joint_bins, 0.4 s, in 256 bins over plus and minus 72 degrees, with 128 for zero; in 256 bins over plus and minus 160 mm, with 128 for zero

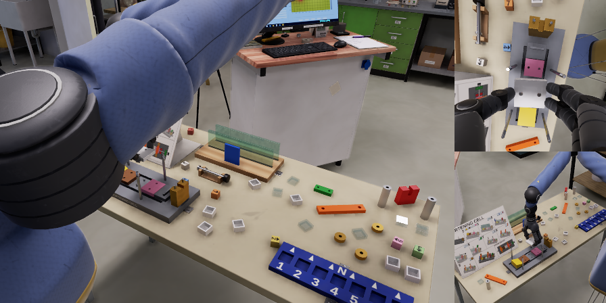R joints 106 19 -113 114 -68 7 14, 638 10 159, -2 -1 -100, -98 18 1, 54, tips 0 -39 176, 15 38 178, -15 38 178. Torso joints 786. Base. Camera -159 -498 727, 81 24 -53, 29 -96 2

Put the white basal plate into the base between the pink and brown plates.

118 123 123 123 132 118 133 66 128 128 128 128 128 128 128 128 128 128 128 128 128
